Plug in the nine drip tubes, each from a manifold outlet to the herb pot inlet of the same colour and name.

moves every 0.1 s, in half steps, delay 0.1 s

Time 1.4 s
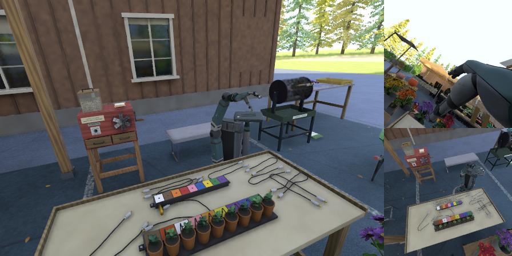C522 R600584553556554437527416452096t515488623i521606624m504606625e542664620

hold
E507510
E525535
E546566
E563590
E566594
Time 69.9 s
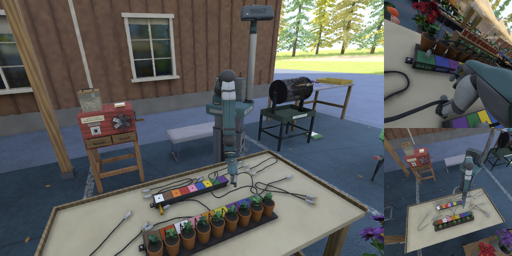C522 R551671457512599492480495402027t516518607i516576608m506544575e549540527

R520552487506476515500
R513534492503484508500
R506516497501492504500
hold
hold
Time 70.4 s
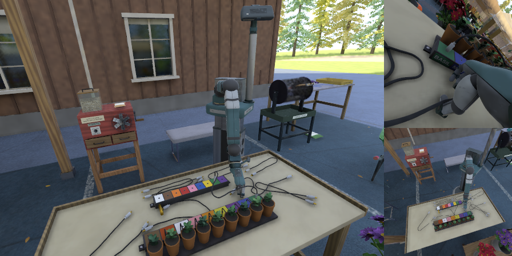C522 R555682454500600498500498400026t516519607i516576608m506544575e552551523

hold
hold
hold
hold
hold
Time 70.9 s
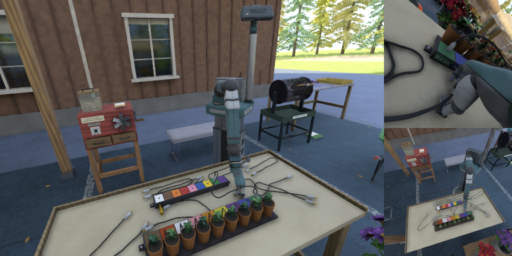C522 R556682454500600498500498400026t516519607i516576608m506544575e552551523

R500496502t499493507i499510511
R500494502t500488515i499516518
R499492504t498485516
R499496506t502490510i500511508
R497504504t500495504i500509502
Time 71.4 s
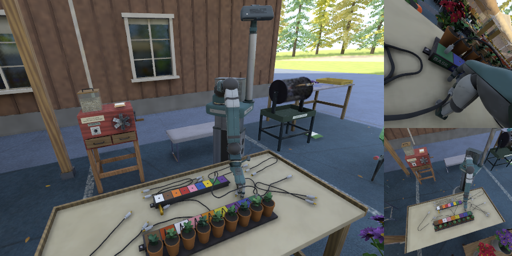C522 R556680454500600497500497400042t516507620i515585624m506544575e552549524

R499506508t500496501i500502500
R499504510500500500500t499494501i500499500
R499500508t501492500
R499500506t501493500
R499498504t500497499
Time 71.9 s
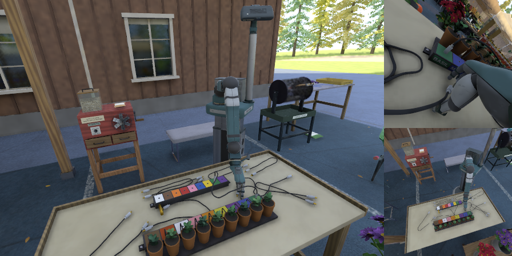C522 R555679455500600498500498400051t516502625i515592626m506544575e552548524

Rt499501500
R500496502
R499486504t499502500
R499470508
R486456512500502500500
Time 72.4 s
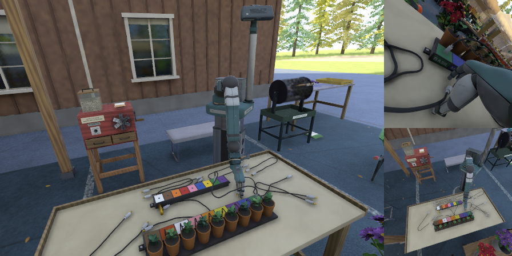C522 R555678456500600498500498400052t516501624i515592626m506544575e552546525

R476452515500506500500
R470458512500506500500
R473470508500506500500
R481484504
hold
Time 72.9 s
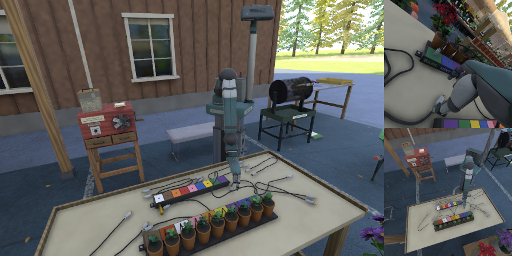C522 R550667459500600498496498400051t515502624i515592626m506544575e549536528

hold
hold
hold
R499484504t501505497i500493493
R501462506t501512489i500489486
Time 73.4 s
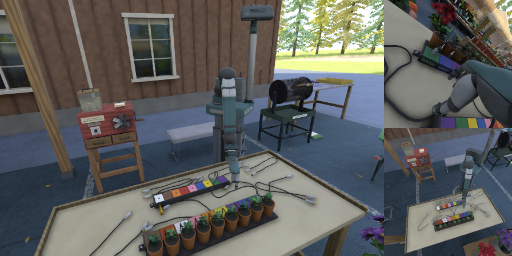C522 R549667459500600498495498400051t515502624i515592626m506544575e549536528

R502430512500498502500t501513483i501489482
R502408518502496502500i501491488
R503408537501494504500t500509491i501490495
R505428553501490506500t500510497i501491499
R508474564501488508500t500506498i501495498m500500498
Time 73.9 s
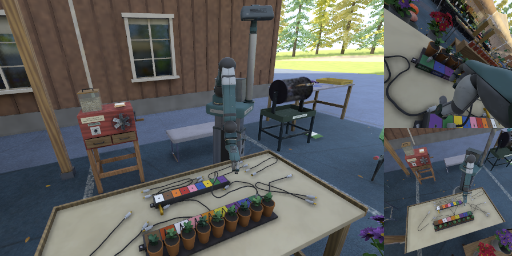C522 R549649464498600498498498400028t517517607i516575608m506544575e549520537

R508522562501488508500t500502500i500497500m500500499
R506572547501492506500
R504602531502494502500t500500501m500500501
R503612521502496502500t500502499i500497499
R502606514t501510497i502490496m500500498
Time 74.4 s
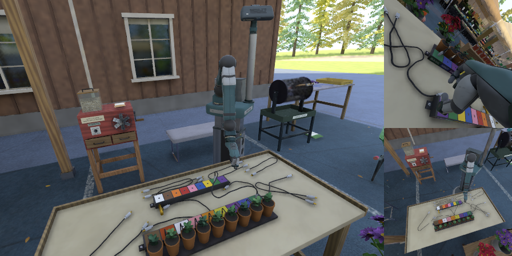C522 R551657477493600498507498400019t517523607i517569608m506544574e550522536

R501582510t500502500i500501500m499500500
R501554508
R499526504i499506502m500500501
R500508502500498500500
hold
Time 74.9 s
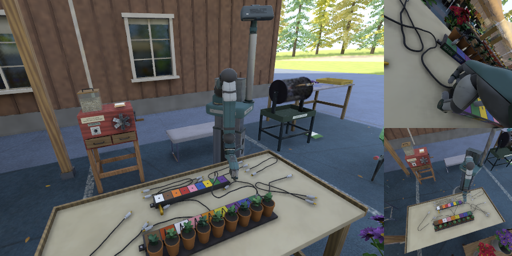C522 R551676479492600498508499400015t517526607i517568608m506544574e550537528

R500498500500500500500
R500502498
R506516487500498500500
R509530475
R509534477500498500500
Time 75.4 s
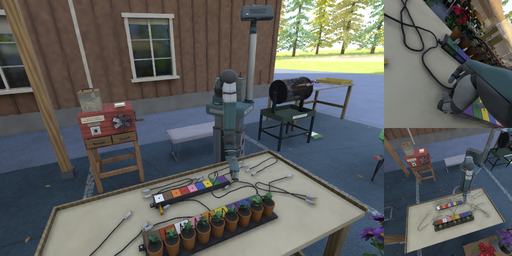C522 R552678478492600498509499400016t517525607i517569608m506544574e550539527

R506530489
R503518496
hold
hold
hold
Rt501505500i500495500
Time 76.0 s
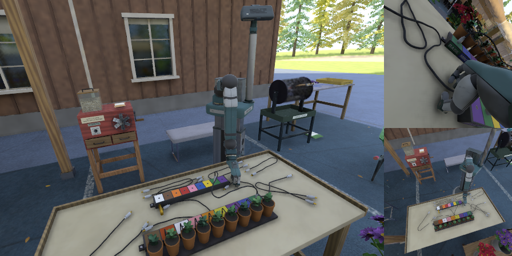C522 R553683475492600498509499400016t517525607i517569608m506544574e551545525

R498502500
Ri501495500
Ri500495500
Ri501495500
Rt500497500i501495500
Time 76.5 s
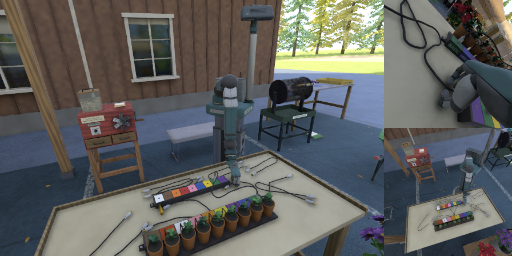C522 R553684475492600498509499400008t518530607i518562608m506544574e551545525

Rt500496500i501495500
Ri500495500
Ri500495500
Ri501495500
Ri501495500
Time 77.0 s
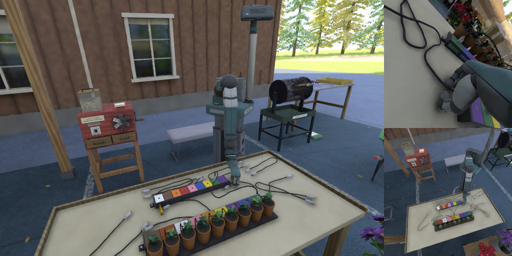C522 R553684475492600498509499400008t518527607i519555608m506544574e551545525

R506500503500498500500t500503499i500499499
R516500504500496500500t500506498i500498498m500500498
R531500506500494500500t501508497i501496497m500500497
R547500510500490500500i501496498m500500497
R561500514500486500500t500502501i500498501m500500502
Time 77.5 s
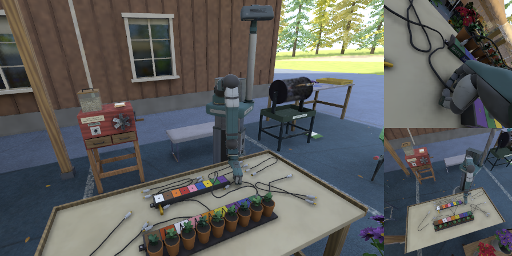C522 R557684476492600498513499401000t518533605i520550606m506544572e553545525

R565498513500486500500t500499502i499501502
R557498512500488500500t500502500i500499500m500500502
R541500510500492500500t501505498i501496498m500500497
R526500505500494500500t501506497i501494497
Rt501506498m500500497
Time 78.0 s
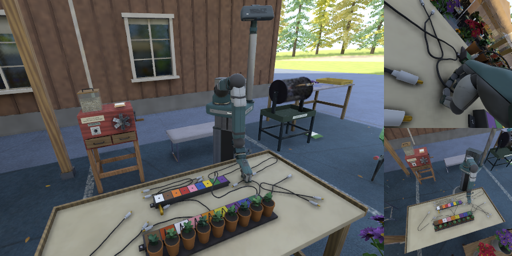C522 R570683479492600497523499403000t517535606i520551607m506544572e561545526

Rm500500497
Ri501494497m500500497
Rt501506497m500500497
Rt501504498i501497497m500500499
Rt500496500i499508500m500500502
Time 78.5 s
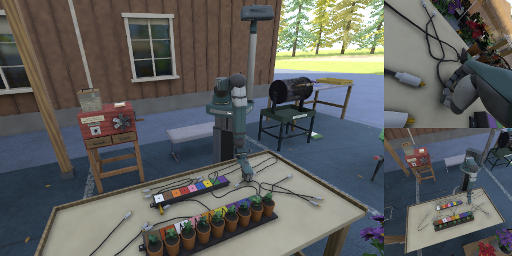C522 R571683479492600497524499403000t517535606i519550608m507544567e562545526

Rt499488501i497520500m500500505
Rt498484501i497521500m500500505
Rt499486500i498518500m500500505
Rt500493500i499509500
hold
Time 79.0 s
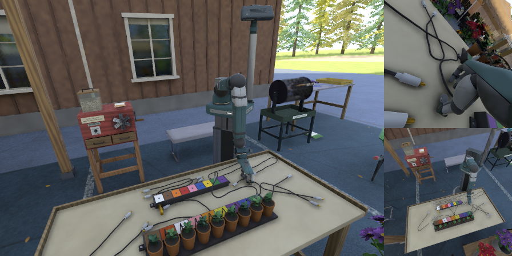C522 R571683479492600497524499403025t516519607i517573607m507543574e562545526

hold
hold
hold
R500490500
R500472500
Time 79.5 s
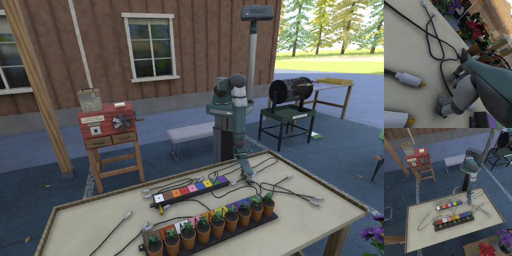C522 R571683479492600497524499403027t517518607i516575608m507543575e562545526

R498442500498498502500
R494410499497496504500
R492388497497494506500
R488376496497492508500
R482382496494488511500
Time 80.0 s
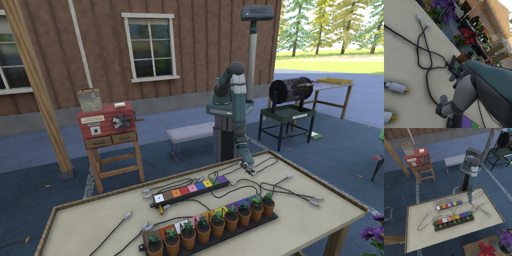C522 R570663478489599494527497404027t517518607i516575608m507543575e561529532

R477398493492484517500
R467432488489478523500
R456472484484472532500
R454518482483470534500
R461562487486474530500
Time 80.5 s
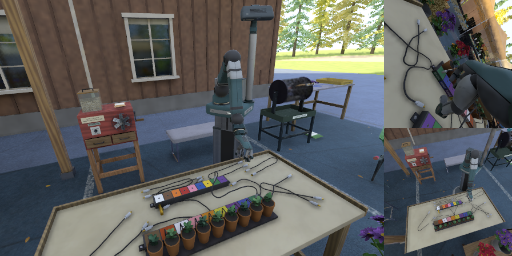C522 R561644475472594480546495411027t517518607i516575608m507543575e557513543

R471592490491482523500
R479608493492488515500
R486600496494492511500
R492574499497494508500
R496542499
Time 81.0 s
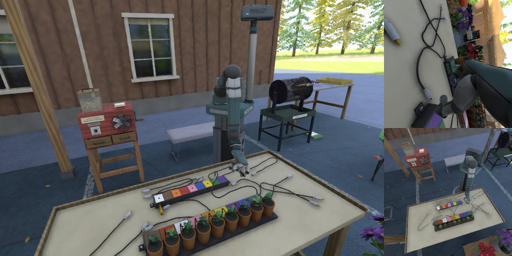C522 R555668472460586469558498419027t517518607i516575608m507543575e555533530

R498518502
hold
hold
hold
R490512499502504498500t501512499i501488500
R480526497504508497500
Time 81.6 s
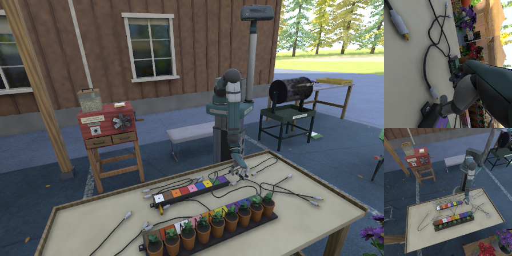C522 R554671472459586469558498419027t517518607i516575608m507543575e555538527

R478536497504508497500i502488500
R484540498504506497500i501495500
R492536499t500502500i500495500
R498528500t500504500i500495500
R500518500i500499500
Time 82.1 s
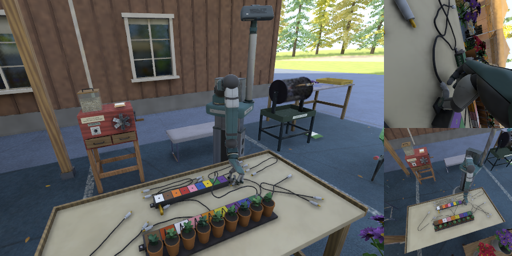C522 R550681472460588474554500416007t517531606i518561608m507543575e553545525

R500510500t500499499i501497499m500500499
Rt500501500i500498500m499500500
Rt500503500i500498500
R500502502t500502500i499501500
Rt500500499i500498499
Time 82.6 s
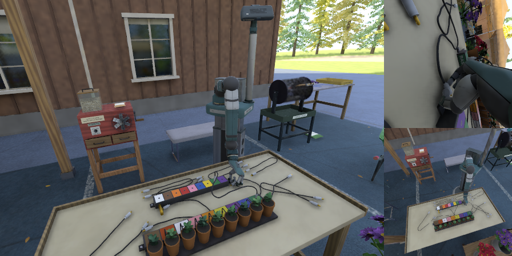C522 R550683472460588474554499416003t517533606i518559608m506543574e553548524

R500502500t501501498i501495497m500500497
Rt501503498i501493497
Rm500500497
Rt500504499m500500497
Rt501506497i502492496m500500497
Rt502513493i503486492m500500497
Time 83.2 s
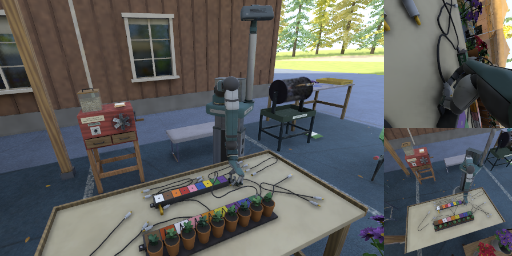C522 R550683472460588474554499416003t518533606i518558608m506544571e553548524

Rt503520488i505480486m500500497
Rm500500497
R500498500i504480487m500500497
R498486500t501515492i503484490m500500497
R498466500t501511495i503488493m500500497
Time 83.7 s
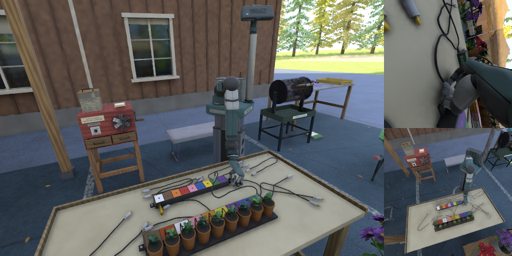C522 R550683472460588474554499416001t518535605i519557608m506544566e553548524

R498436500t501509496i502490494
R498414500m500501498
R496404499499506494500t501510495i503488493
R492406497496516487500t501512493i501486491
R487422488493528475500t502515492i502484490
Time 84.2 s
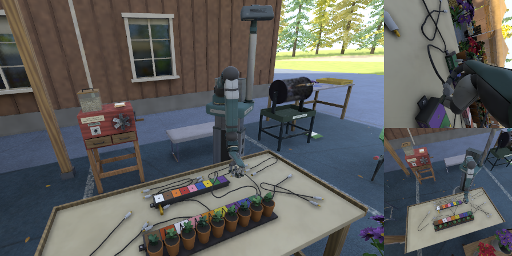C522 R550666472461588474553498415001t518534606i520557608m506544562e553532530

R487440478491538464500t502517490i504483488
R492454467490544456500
R497462459488544452500t502518490i504482487
R502470456489544450500t502518489i505481486
R502474458487542450500t502520488i505479485
